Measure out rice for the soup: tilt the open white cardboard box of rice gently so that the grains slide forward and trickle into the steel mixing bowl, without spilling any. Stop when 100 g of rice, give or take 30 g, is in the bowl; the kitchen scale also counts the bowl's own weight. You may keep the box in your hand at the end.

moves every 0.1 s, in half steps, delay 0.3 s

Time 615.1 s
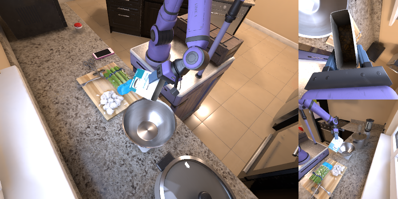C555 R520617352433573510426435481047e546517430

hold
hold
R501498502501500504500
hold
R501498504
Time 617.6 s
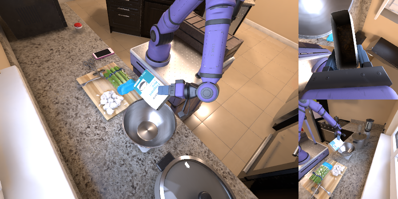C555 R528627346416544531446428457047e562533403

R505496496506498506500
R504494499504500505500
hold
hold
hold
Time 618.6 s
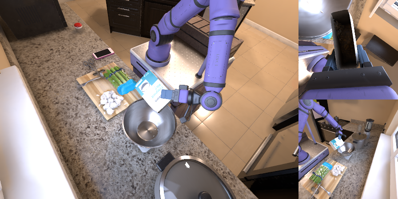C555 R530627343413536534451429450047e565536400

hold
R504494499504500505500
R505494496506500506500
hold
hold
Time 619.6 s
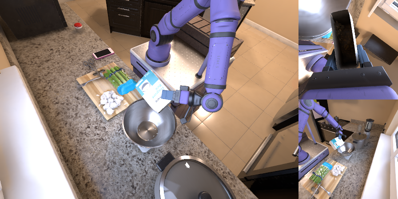C555 R530627342413533535452429449047e566537398

hold
hold
R511496488503500503500
R519496480504500505500
R510496493504500505500
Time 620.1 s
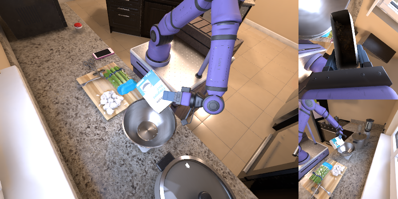C555 R531626341412530536454429447047e567538398

R493496512504500505500
R490496516
hold
hold
hold
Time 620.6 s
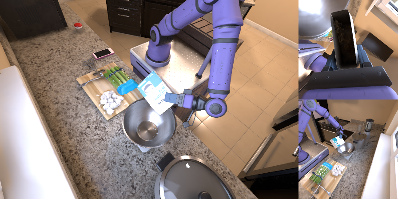C555 R532626340411527537455430445047e568540396

R504496499503500503500
R506494494506500506500
hold
R502496501503500503500
hold
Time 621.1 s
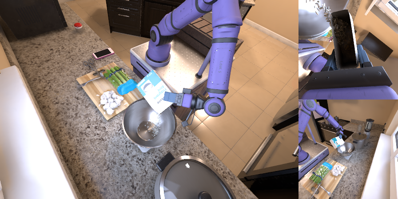C555 R533626340411526537456430444047e568541395

hold
R502496501503500503500
R504496499
hold
R502496501
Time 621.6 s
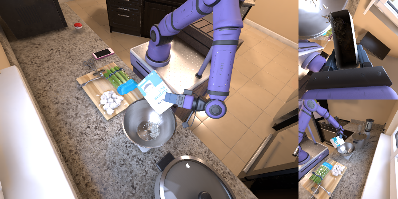C555 R533626339411524538457430443047e569542395

hold
hold
hold
R504496499504500505500
R506496494506500506500
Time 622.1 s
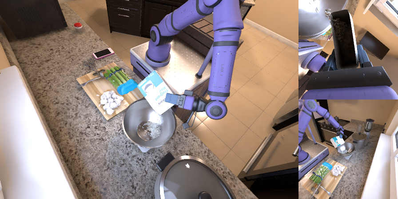C555 R534626339410523538457431442047e569542394

R507496496506500505500
R502496501503500503500
hold
R501498502
hold
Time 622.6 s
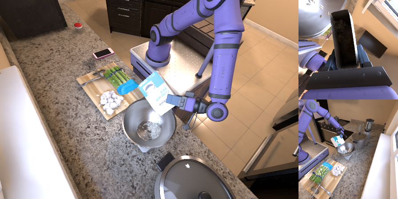C555 R535626337410520539459431440047e570544393

R502496501
R505496496506500505500
R507496496506500506500
R506496498
hold
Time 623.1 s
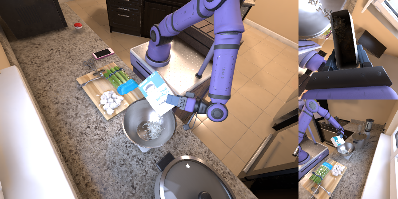C555 R535626337410519539459432440047e571545392

hold
R498498507500500500500
R487500521489500493500
R475502535478500484500
R466504546470500476500
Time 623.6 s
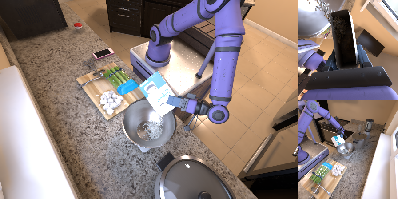C555 R535626336409517539461432438047e571545392

R467502548465500473500
R471486542462500472500
R476468537464500471500
R478458536464500471500
R480452537462500472500
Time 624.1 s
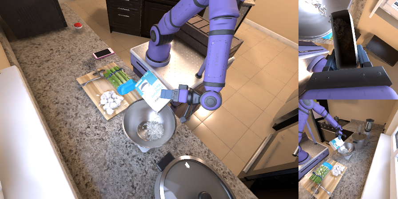C555 R528627346416544531446428456047e560530407

R481454539464500471500
R484458543464500471500
R488462541464500471500
R493466540464500471500
R498472536465498473500
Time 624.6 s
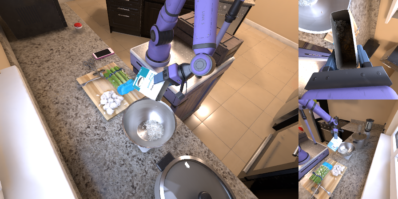C555 R522616355433574510426435480047e544515436

R500476534464498471500
R501482529467498473500
R501488525470500478500
R503492518478500484500
R504494511486500488500
